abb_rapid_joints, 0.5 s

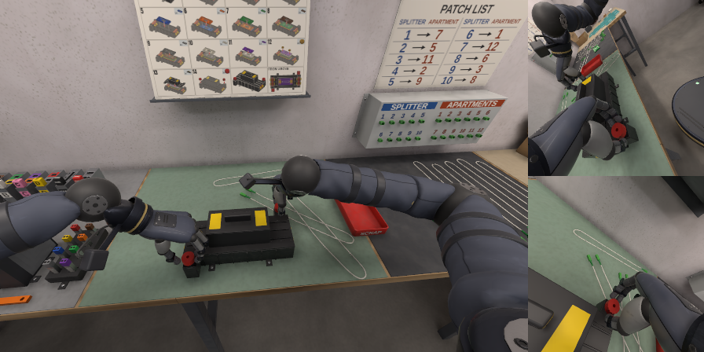R joints 65 53 -67 124 43 -94 79, 508 -218 72, 1 1 -100, 96 -29 1, 28, tips 15 26 125, 24 69 125, 7 69 126, -10 40 66, -22 39 59. L joints 90 41 -94 110 108 -54 -34, 437 42 72, 0 0 -100, 9 100 0, 29, tips 15 -25 125, 24 -70 125, 6 -68 125, -10 -40 66, -22 -40 59. Torso joints 643. Base. Head -20 39. Camera 130 -30 517, 73 -27 -62, -35 -94 0
T_ROB_R: MoveAbsJ [65.3,53.2,-66.6,124.5,42.6,-94.4,78.9], vmax, fine, tool0;
T_ROB_R: g_MoveTo 28.3;
T_ROB_R: Set_thumb [15.1,25.6,124.8];
T_ROB_R: Set_index [23.8,68.6,125.4];
T_ROB_R: Set_middle [6.6,69.1,125.7];
T_ROB_R: Set_ring [-10.2,40.1,65.6];
T_ROB_R: Set_little [-21.5,39.5,59.1];
T_ROB_L: MoveAbsJ [89.6,40.7,-94.3,109.6,107.7,-53.5,-33.5], vmax, fine, tool0;
T_ROB_L: g_MoveTo 28.6;
T_ROB_L: Set_thumb [15.2,-25.3,124.7];
T_ROB_L: Set_index [23.8,-69.6,125.1];
T_ROB_L: Set_middle [6.3,-68.1,125.4];
T_ROB_L: Set_ring [-9.5,-39.9,66.0];
T_ROB_L: Set_little [-21.7,-39.5,59.0];
Set_torso [643.3];
Set_base [0.0,0.0,0.0];
Set_head [-20.4,38.7];

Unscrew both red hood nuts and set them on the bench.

T_ROB_R: MoveAbsJ [68.2,50.5,-70.3,123.1,42.3,-100.0,87.2], vmax, fine, tool0;
T_ROB_R: g_MoveTo 5.8;
T_ROB_R: Set_thumb [16.2,41.7,120.6];
T_ROB_R: Set_index [23.0,60.7,123.9];
T_ROB_R: Set_middle [5.5,59.9,123.4];
T_ROB_R: Set_ring [-10.2,40.6,63.1];
T_ROB_R: Set_little [-20.5,39.5,57.1];
T_ROB_L: MoveAbsJ [84.9,39.0,-88.8,106.4,109.5,-60.2,-42.3], vmax, fine, tool0;
T_ROB_L: g_MoveTo 21.4;
T_ROB_L: Set_thumb [15.5,-31.4,123.3];
T_ROB_L: Set_index [23.8,-63.0,125.1];
T_ROB_L: Set_middle [6.4,-66.9,124.8];
T_ROB_L: Set_ring [-9.5,-39.9,65.6];
T_ROB_L: Set_little [-21.5,-39.1,58.5];
Set_torso [645.8];
Set_base [-0.1,0.0,0.0];
